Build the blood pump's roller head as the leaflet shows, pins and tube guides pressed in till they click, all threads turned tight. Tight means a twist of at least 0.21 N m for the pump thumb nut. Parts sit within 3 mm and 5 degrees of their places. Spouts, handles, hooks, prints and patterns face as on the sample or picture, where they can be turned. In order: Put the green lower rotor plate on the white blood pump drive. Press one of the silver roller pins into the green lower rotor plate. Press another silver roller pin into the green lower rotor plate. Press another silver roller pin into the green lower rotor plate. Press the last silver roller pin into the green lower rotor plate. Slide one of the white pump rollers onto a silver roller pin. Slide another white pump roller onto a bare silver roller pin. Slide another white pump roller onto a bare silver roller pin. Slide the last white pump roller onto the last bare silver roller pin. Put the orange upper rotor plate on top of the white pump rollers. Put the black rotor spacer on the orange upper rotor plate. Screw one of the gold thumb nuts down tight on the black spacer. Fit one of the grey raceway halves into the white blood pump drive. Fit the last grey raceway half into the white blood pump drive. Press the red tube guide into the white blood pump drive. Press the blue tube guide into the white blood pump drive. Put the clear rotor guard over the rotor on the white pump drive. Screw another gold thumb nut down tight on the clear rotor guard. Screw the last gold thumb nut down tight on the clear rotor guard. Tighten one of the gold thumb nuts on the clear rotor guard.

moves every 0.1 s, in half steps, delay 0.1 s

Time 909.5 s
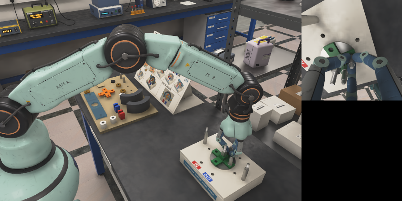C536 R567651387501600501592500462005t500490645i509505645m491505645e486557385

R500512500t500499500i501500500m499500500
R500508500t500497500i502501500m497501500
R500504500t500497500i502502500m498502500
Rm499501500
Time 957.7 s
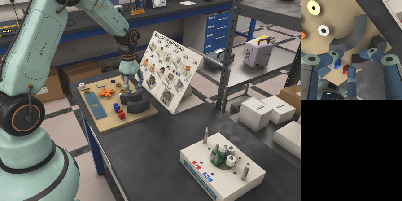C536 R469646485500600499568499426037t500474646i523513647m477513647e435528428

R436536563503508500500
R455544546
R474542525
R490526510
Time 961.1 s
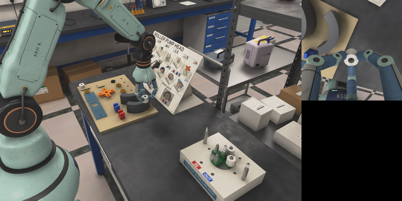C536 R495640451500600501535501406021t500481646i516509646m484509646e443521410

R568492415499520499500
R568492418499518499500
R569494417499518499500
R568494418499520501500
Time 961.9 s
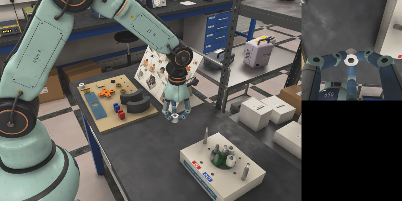C536 R525637414500600501506501400021t500481646i516509646m484509646e457525396

R568494415499520499500
R568494415499518499500
R568496418499518499500
R568500418499518499500
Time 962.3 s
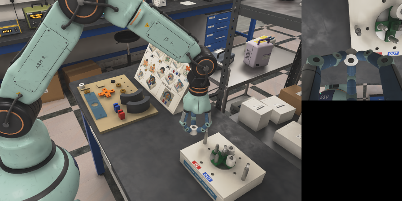C536 R540636395500600500491500400021t500480646i516509646m484508646e466531388

R562504424500516500500
R549510439500510500500
R532514459499504499500
R516510480
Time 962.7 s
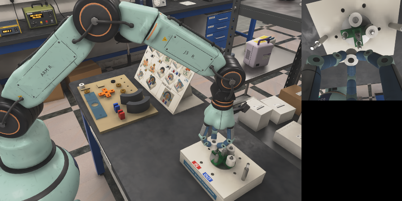C536 R552637380499600501482500402021t500480646i516509646m484508646e474539382

hold
hold
hold
R501504499501500499500
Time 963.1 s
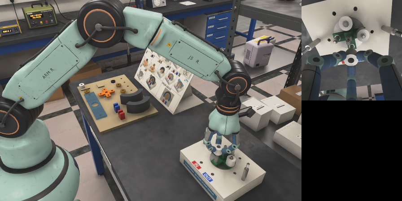C536 R553638378500600500481500402021t500480646i516509646m484508646e474539382

R500510497503500497500
R500514497
R500514500
R500516500
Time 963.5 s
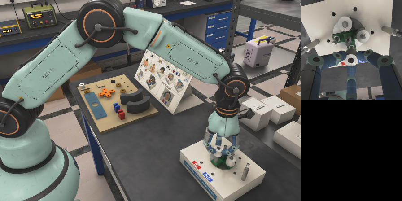C536 R553640378501600501481501402021t500480646i516509646m484508646e475540381

R500518500
R500520500
R500520500
R500518500
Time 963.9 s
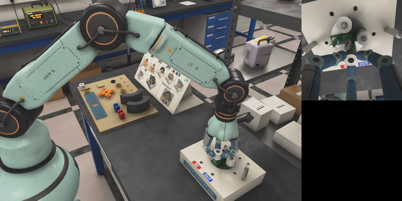C536 R553645378501600501481501402021t500480646i516509646m484508646e476541381

R500516500
R500512500t500513494i487490493
R500508500
hold
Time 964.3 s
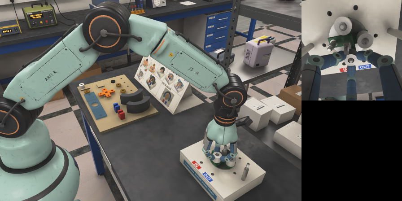C536 R553648378501600501481501402021t500480646i516509646m484508646e477543381

hold
R500500500
hold
Rt500510495i490492494m510492494
Rt500503498i496497498m504497498
Rt500499500i501501500m499501500
Rt500497500i503502500m497502500
hold
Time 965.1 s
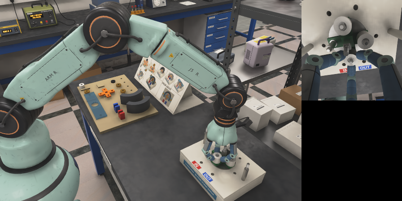C536 R553648378501600501481501402024t500479646i517509646m483509646e477543381

hold
Ri502501500m498501500
Ri502501500m498501500
R499496501i501501500m498501500
R495476506
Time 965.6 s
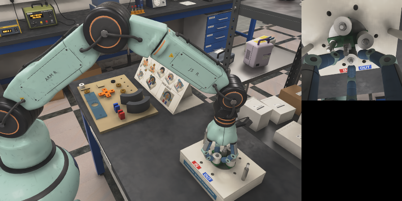C536 R553648378501600501481501402030t500477646i520511646m480511646e477542381

R485460513501498501500i500501500
R460462537501492501500
R436476560500484500500
R422488572499474499500
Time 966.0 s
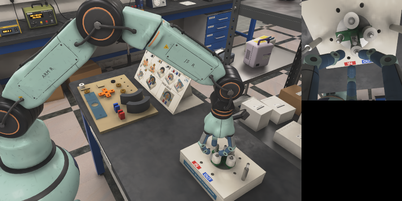C536 R547641384501600502486502401031t500477646i520512646m479512646e469534385

R421498574500466500500t500497500i503501500m498502500
R422504572500462500500
R421506574500462500500
R418506577501462501500
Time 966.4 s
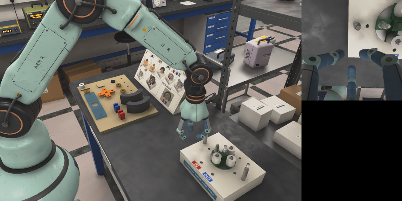C536 R529641400502600501512501401035t500474646i522513646m478513646e458525392

R419506575500462503500
R419508575499464501500
R422508575500464500500
R422506572501464501500
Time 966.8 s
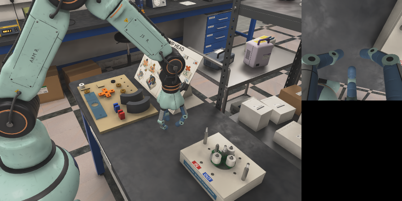C536 R512643417501600501539500408037t500474646i523513646m477513646e449521399

R421506574501462501500
R421506574500462500500
R421506574500464500500
R421508574501464501500
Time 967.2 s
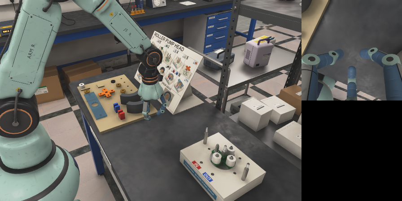C536 R494644433502600501564499423037t500474646i523513646m477513646e440518404

R419508575500462503500
R424506574500464503500
R424506574501464501500
R419508575501462501500
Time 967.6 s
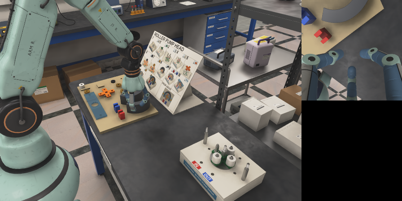C536 R476646450501600500583500444037t500474646i523513646m477513646e434518411

R421508574500464500500
R419508575500462500500
R419506575501462501500
R421508574501464501500
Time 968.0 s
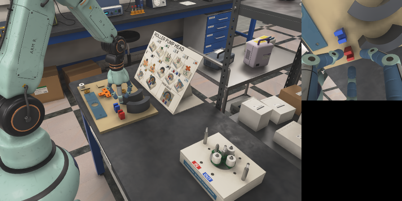C536 R459647466501600500595499470037t500474646i523513646m477513646e428519418

R422508575501464501500
R424508574500464503500
R421508574500464503500
R421508574500462500500
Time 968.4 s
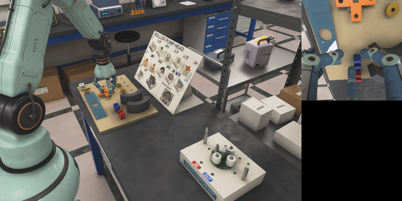C536 R441649483501600500600499498037t500474646i523513646m477513646e422523428

R421506574500462500500
R419506575501464501500
R422508575501464501500
R421510574501462501500
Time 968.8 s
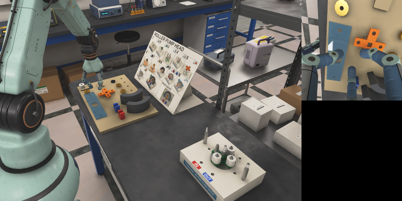C536 R424650499501600500597499525037t500474646i523513646m477513646e415529438

R421510574501462501500
R422512572501464501500
R429516568501468501500
R443522553500480500500
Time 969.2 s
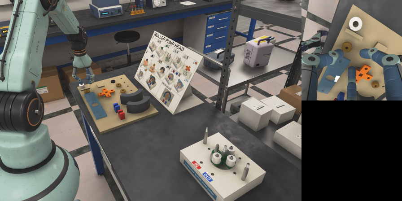C536 R406653515501600500586499552037t500474646i523513646m477513646e407538448

R459522538
R479514519501500501500
hold
hold
